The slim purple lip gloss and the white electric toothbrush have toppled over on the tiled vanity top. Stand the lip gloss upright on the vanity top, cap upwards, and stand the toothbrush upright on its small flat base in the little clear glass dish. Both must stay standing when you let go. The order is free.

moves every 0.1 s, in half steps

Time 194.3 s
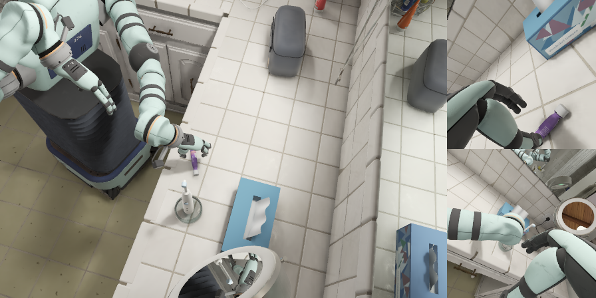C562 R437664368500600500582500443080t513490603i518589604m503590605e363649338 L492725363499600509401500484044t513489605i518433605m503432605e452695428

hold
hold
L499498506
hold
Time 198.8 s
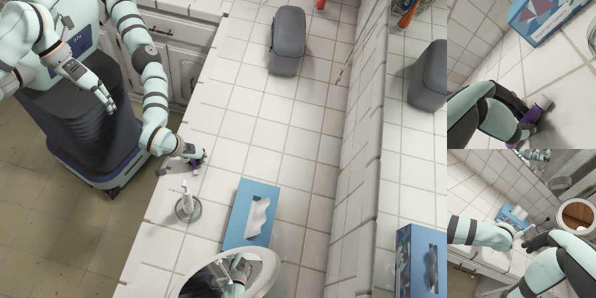C562 R437664368500600500582500443080t513490603i518589604m503590605e363649338 L492738362498600509401500483012t513475604i518450605m504450605e453698428

hold
L499494506
L499490506
L497478508498500500500
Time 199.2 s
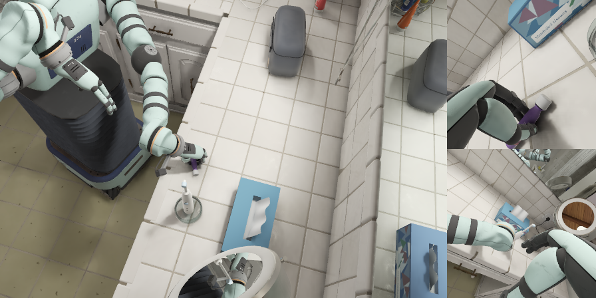C562 R437664368500600500582500443080t513490603i518589604m503590605e363649338 L492737362498600509401500483012t513475604i518450605m504450605e453698428

L497468508496502501500
L497460508488504504500
L497456506481506508500
L499456508475508509500
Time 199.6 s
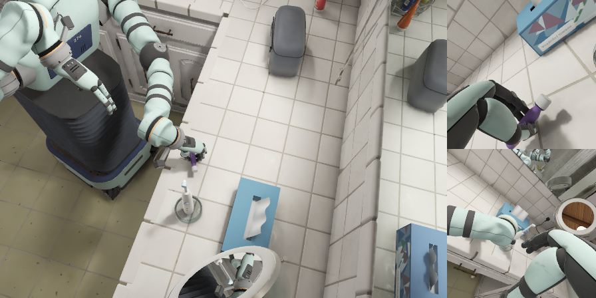C562 R436664368500600500582500443080t513490603i518589604m503590605e363649338 L491731362496600503401497485012t513475604i518450605m504450605e460698432

L499460506469510512500
L497468504467510512500
L494476503465508511500
L494486503465506511500
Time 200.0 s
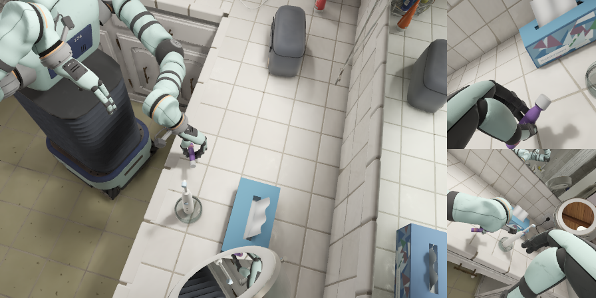C562 R437664368500600500582500443080t513490603i518589604m503590605e363649338 L491724362488597480401487495012t513475604i518450605m504450605e470704441

L496494501465504511500
L496498501465504509500t501489497
L494498501465502509500e523534537
L494498501467500506500
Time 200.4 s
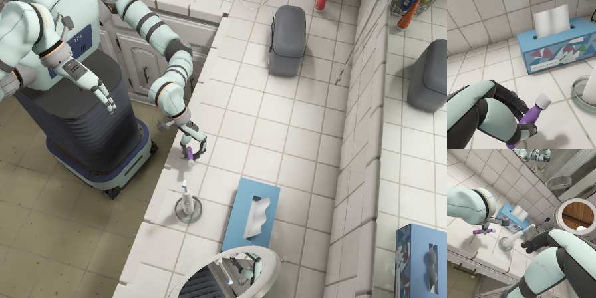C562 R437664368500600500582500443080t513490603i518589604m503590605e363649338 L490723360480586453402479503012t513475604i518450605m504450605e476712450

L496500501466500504500
L494500499464500505500
L494500499464498503500
L494500499464498501500
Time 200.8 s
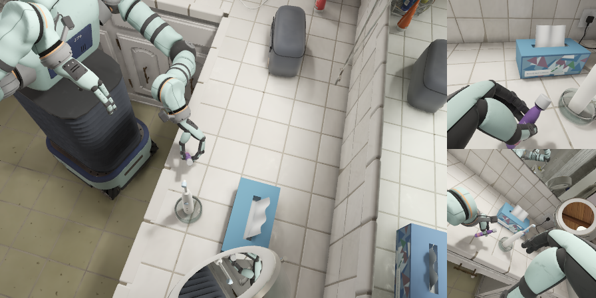C562 R437664368500600500582500443080t513490603i518589604m503590605e363649338 L489723359479570432403478508012t513475604i518450605m504450605e478721457

L494500499464496501500
L494502499466496498500
L494504499465496496500
L492504499463496497500
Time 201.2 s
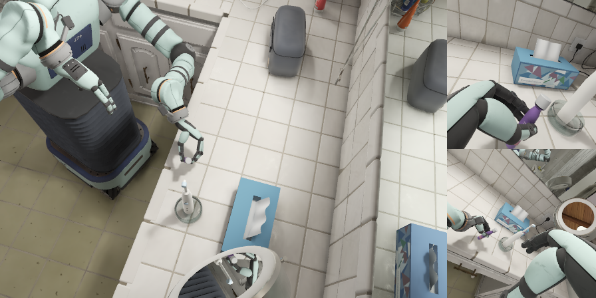C562 R437664368500600500582500443080t513490603i518589604m503590605e363649338 L488723357482550415402482511012t513475604i518450605m504450605e477731463

L492506497463494495500
L494508497465494492500
L494510499464494490500
L494508499466494488500
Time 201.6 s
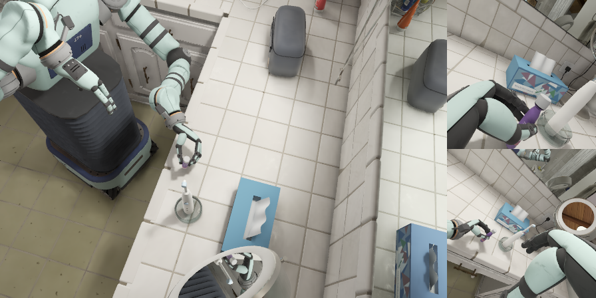C562 R437664368500600500582500443080t513490603i518589604m503590605e363649338 L487724356487529405401489511012t513475604i518450605m504450605e472741468

L496506499470494490500t502490497m500506497
L498504500479496493500e470530504
L496502502487498494500
hold
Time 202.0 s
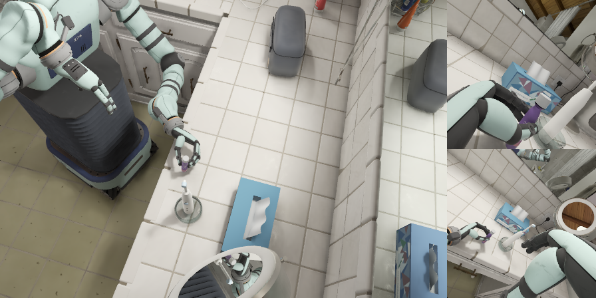C562 R437664368500600500582500443080t513490603i518589604m503590605e363649338 L486725355491512401400498509012t514475604i518450605m504451605e466748469

hold
L500496502
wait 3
L500496500
L502496498
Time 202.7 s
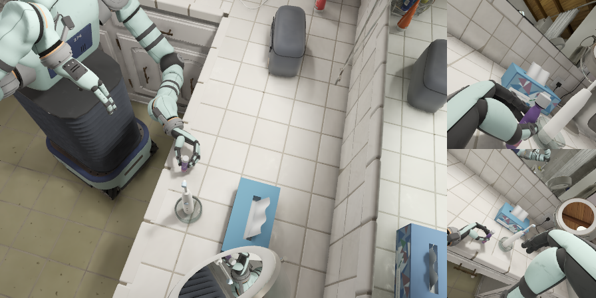C562 R437664368500600500582500443080t513490603i518589604m503590605e363649338 L486725355492511401400499508012t515475604i518450605m504451605e465748469

L502496500t499489497m500505498
hold
hold
hold
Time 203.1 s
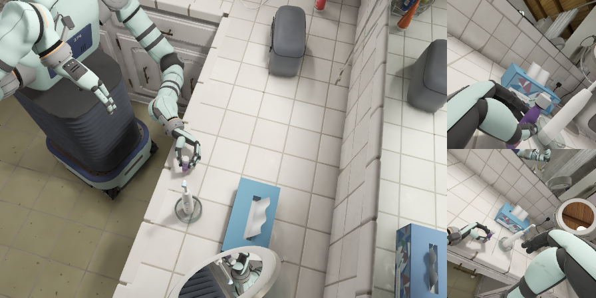C562 R437664368500600500582500443080t513490603i518589604m503590605e363649338 L486725355492511401400499508012t514475604i518450605m504451605e465748469

L496498502498496498500
L492500503498494496500
L491506505499490492500
L489510505498486488500
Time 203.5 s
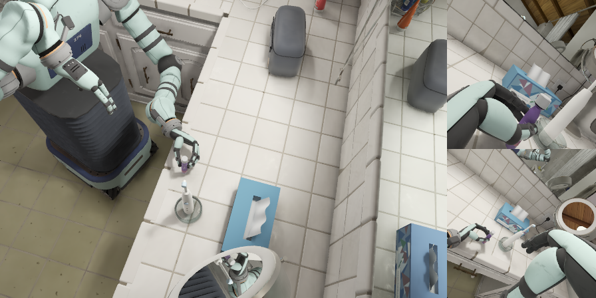C562 R437664368500600500582500443080t513490603i518589604m503590605e363649338 L486726355495510401400501505012t514475604i518450605m504451605e462750468

L490512503497488492500
L492508503498494496500
L496506502
hold
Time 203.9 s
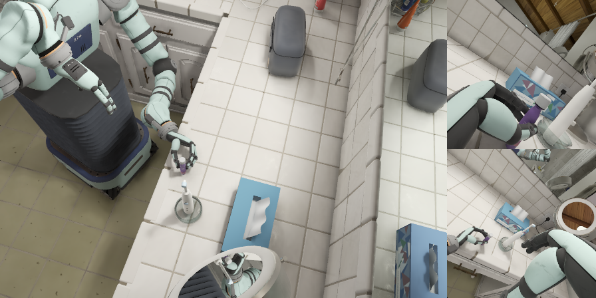C562 R437664368500600500582500443080t513490603i518589604m503590605e363649338 L484729356503509400400507498012t514475604i518450605m504451605e458753467

hold
hold
L500498502
L500500502
hold
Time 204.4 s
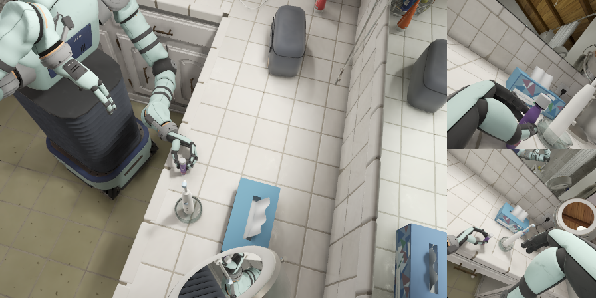C562 R437664368500600500582500443080t513490603i518589604m503590605e363649338 L484729355502509400400507498012t514475604i518450605m504451605e458753468

hold
Lt500492498i499504499m500504498
Lt500497500i500501500m500501500
Lt500501500i500499500m500499500
Lt500501500i500499500m500499500
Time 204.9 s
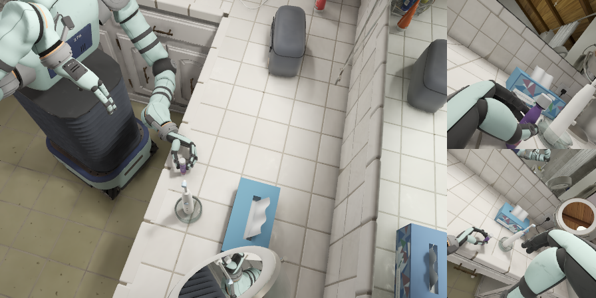C562 R437664368500600500582500443080t513490603i518589604m503590605e363649338 L484730355502509400400507498013t514476605i518449605m504450605e458753468

Lt500502500i500498500m500498500
Lt500502500i500497500m500497500
Lt499505500i500493500m500493500
Lt499508500i500491500m500489500
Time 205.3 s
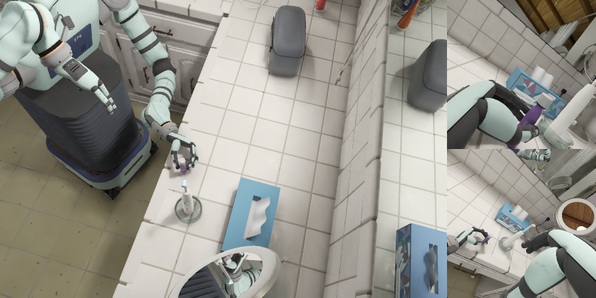C562 R437664368500600500582500443080t513490603i518589604m503590605e363649338 L484730355503509400400507498020t514479605i518445605m504446605e458753468

Lt499506500i500492500
Lt499503500
hold
hold
L499496504
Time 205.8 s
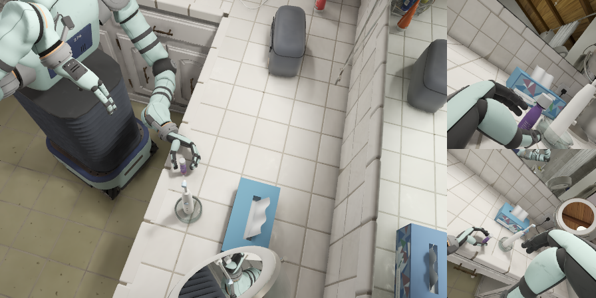C562 R437664368500600500582500443080t513490603i518589604m503590605e363649338 L484730355503509400400507498034t513484605i518438605m504437605e458753468

L499496510
L498496516
L498492529
L497488541
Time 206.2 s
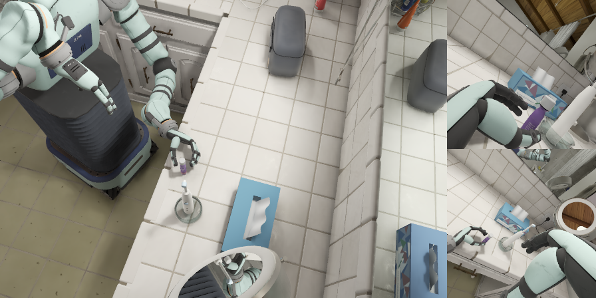C562 R437664368500600500582500443080t513490603i518589604m503590605e363649338 L484729359503509400400507498034t513484605i518437605m504437605e458754470

L497476553e494520531
L498462563e492520533
L499452571e503512538
L499450573e511504541
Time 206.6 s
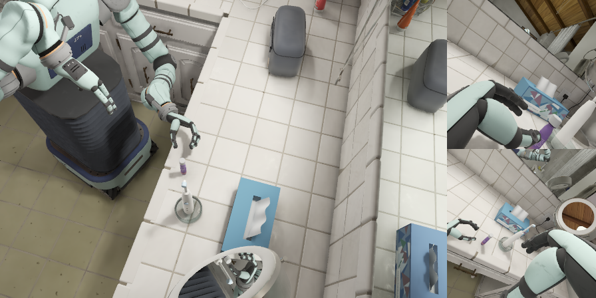C562 R437664368500600500582500443080t513490603i518589604m503590605e363649338 L484722372503509400400506498034t513484605i518437605m504437605e457758478

L499462557e510502533
L499476536e507500519
L498488518
L499494506
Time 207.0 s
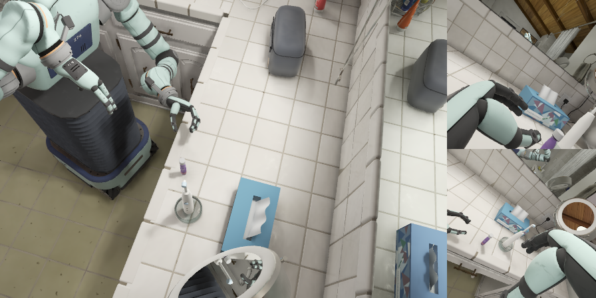C562 R437664368500600500582500443080t513490603i518589604m503590605e363649338 L484717380503509400400506498034t513484605i518437605m504437605e459759483

hold
hold
hold
hold
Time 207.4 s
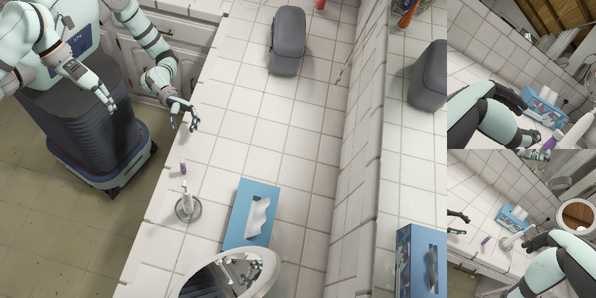C562 R437664368500600500582500443080t513490603i518589604m503590605e363649338 L484717381503509400400507498034t513484605i518437605m504437605e459759483

hold
hold
hold
